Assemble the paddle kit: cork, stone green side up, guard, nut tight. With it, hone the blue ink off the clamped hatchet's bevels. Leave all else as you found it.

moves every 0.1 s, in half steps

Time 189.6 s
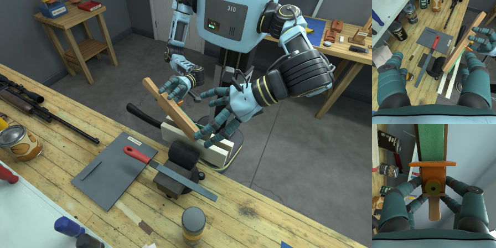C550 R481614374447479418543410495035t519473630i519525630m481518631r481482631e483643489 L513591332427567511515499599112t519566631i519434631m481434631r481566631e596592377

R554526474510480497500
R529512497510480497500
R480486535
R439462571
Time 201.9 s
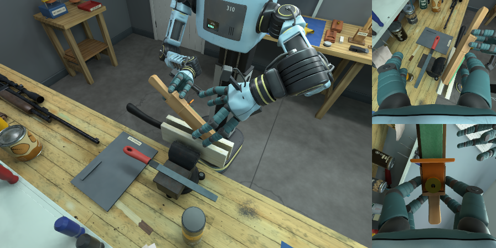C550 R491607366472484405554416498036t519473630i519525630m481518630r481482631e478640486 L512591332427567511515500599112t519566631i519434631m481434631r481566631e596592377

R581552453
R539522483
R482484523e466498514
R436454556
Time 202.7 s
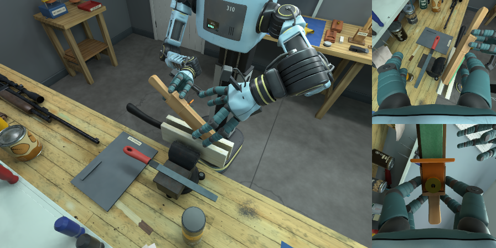C550 R491607366472484405554416498036t519473630i519525630m481518630r481482631e479640486 L512591332427567511515500599112t519566631i519434631m481434631r481566631e596592377

R581550455
R539522483e512496486
R484484524e464496514
R436456556503494497500
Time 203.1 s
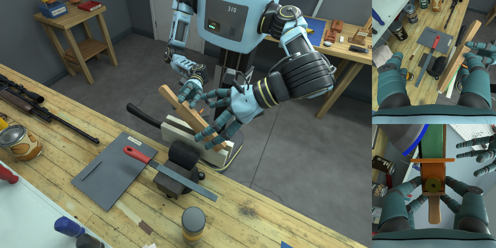C550 R496610362472485405554416498036t519473630i519525630m481518630r481482631e484640483 L513592331426567512515499599112t519566631i519434631m481434631r481566631e596592377

R425446565
R467474534503494499500
R519508497
R540522481
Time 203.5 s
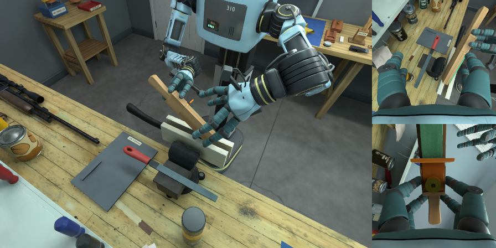C550 R491607366472485405554416498036t519473630i519525630m481518630r481482631e478640486 L512591332427567511515500599112t519566631i519434631m481434631r481566631e596592377

R536518486
hold
hold
hold
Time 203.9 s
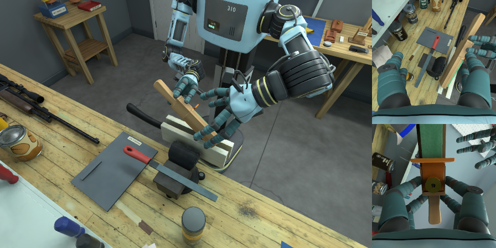C550 R494609364472485405554416498036t519473630i519525630m481518630r481482631e482640485 L513592332427567511515499599112t519566631i519434631m481434631r481566631e596592377

hold
R491492507498500499500
R475482507494506498500
R450468523493512497500i501457474m501460474r501541474
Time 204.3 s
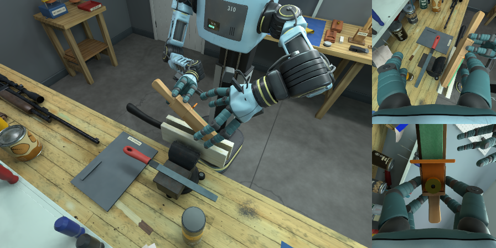C550 R492607364470483406554416498036t519473630i519525630m481518630r481482631e482640484 L513592332427567511515499599112t519566631i519434631m481434631r481566631e596592377

R425456541493512497500
R408448558494512498500
R399446565496510499500e439496538
R404446567496510499500e437492539
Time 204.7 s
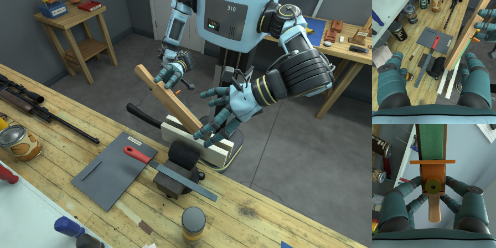C550 R477599373464481409553415496036t519473630i519525630m481518630r481482631e476640489 L513591332427567511515499599112t519566631i519434631m481434631r481566631e596592377

R411448566496510499500
R428456555497508497500
R446466543497506497500
R468478526
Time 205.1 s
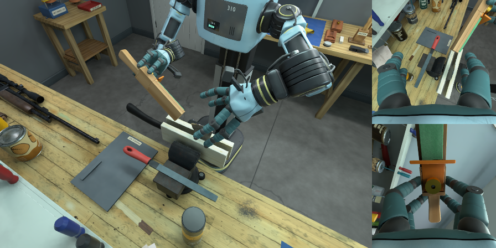C550 R465593381460481410552415495036t519473630i519525630m481518630r481482631e467639495 L513591332427567511515499599112t519566631i519434631m481434631r481566631e596592377

hold
R493494506498502499500
R499496504
hold
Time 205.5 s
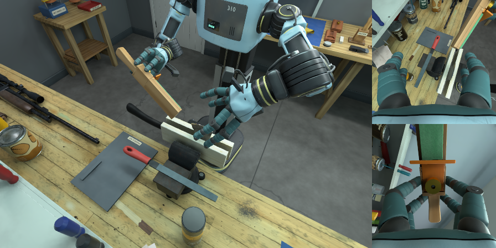C550 R464592382459481411552415495036t519473630i519525630m481518630r481482631e466639496 L513591332427567511515499599112t519566631i519434631m481434631r481566631e596592377

hold
R494496509498498510500t499531487i501457474m501460474r501541473
R487494512497494518500
R478492517496490533500
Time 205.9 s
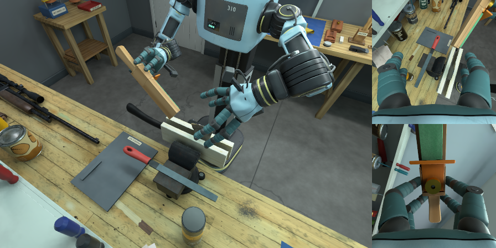C550 R463592382462477410558418496036t518473630i519525630m481518630r481482631e465638497 L513591332427567511515499599112t519566631i519434631m481434631r481566631e596592377

R471490523496486543500
R468488530494482553500
R469486539493480560500
R477486547492480564500
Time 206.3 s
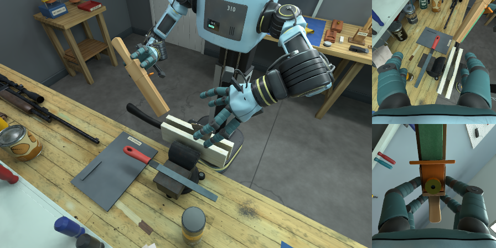C550 R458590387480465408580440505035t518473630i519525630m481518630r481482631e456635507 L513591332427567511515499599112t519566631i519434631m481434631r481566631e596592377

R485484554491480565500
R495486561491480565500
R500490565489480565500
R505496569489480565500
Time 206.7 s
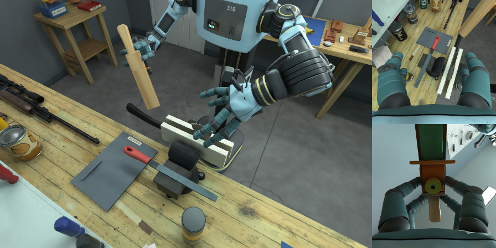C550 R458587397506458410595474519035t518473630i519525630m481518630r481482631e457637518 L513591332427567511515499599112t519566631i519434631m481434631r481566631e596592377

R507498574487480566500
R511498580483478564500
R515496586481476563500
R520496590479476563500
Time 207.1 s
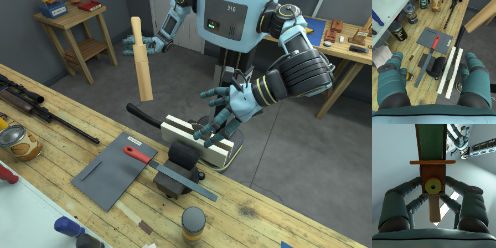C550 R460588410534459415594512532035t518473630i519525630m481518630r481482631e466643521 L513591332427567511515499599112t519566631i519434631m481434631r481566631e596592377

R525498594478474560500
R528500597476472559500
R531504601476468559500
R532506603475466557500
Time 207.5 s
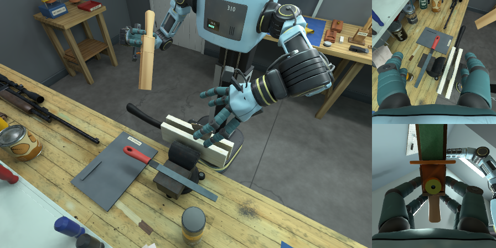C550 R466589426560466427578547542035t518473630i519525630m481518630r481482631e465642526 L513591332427567511515499599112t519566631i519434631m481434631r481566631e596592377

R531508605475464557500
R530508609476462555500
R526508612475460552500
R524508607477460547500
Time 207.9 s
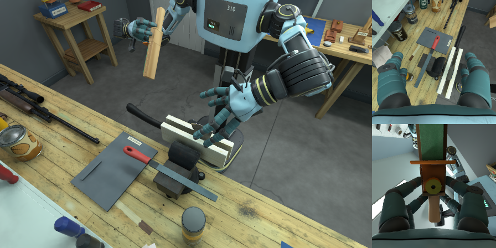C550 R471591444582480446549572548036t518473630i519525630m481518630r481482631e462639531 L513591332427567511515499599112t519566631i519434631m481434631r481566631e596592377

R520508596479464541500
R517506576483470532500
R512502556487478523500
R508500533490486513500
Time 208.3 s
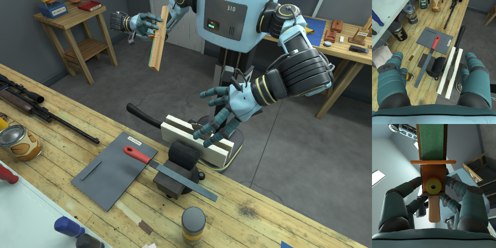C550 R473593456592492461528583548036t518473630i519525630m481518630r481482631e459636533 L513591332427567511515499599112t519566631i519434631m481434631r481566631e596592377

R504498517493492506500
hold
hold
R503496503
hold
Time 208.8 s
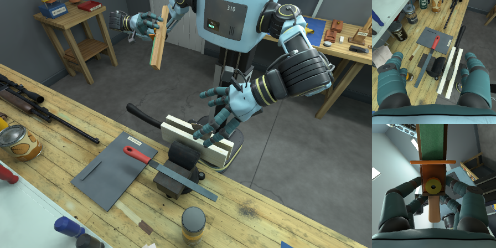C550 R473593457593493463525584547036t518473630i519525630m481518630r481482631e459636533 L513591332427567511515499599112t519566631i519434631m481434631r481566631e596592377

B500499502
B501495507
B502490515
B503485524
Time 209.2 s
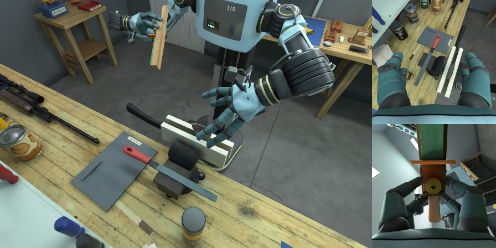C550 R473593457593493465524584548036t518473630i519525630m481518630r481482631e456636532 L515591332426567510513499599112t519566631i519434631m481434631r481566631e597592379

B504480532
B505475540
B506471548
B508467554
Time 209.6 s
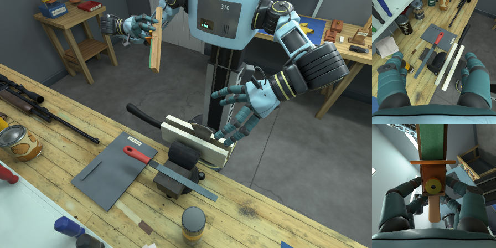C550 R468593452597493476519584550036t518473630i519525630m481518630r481482631e443636525 L524591333426567501501499600112t519566631i519434631m481434631r481566631e600592389

B509463560
B510460566
B510457571
B511454575
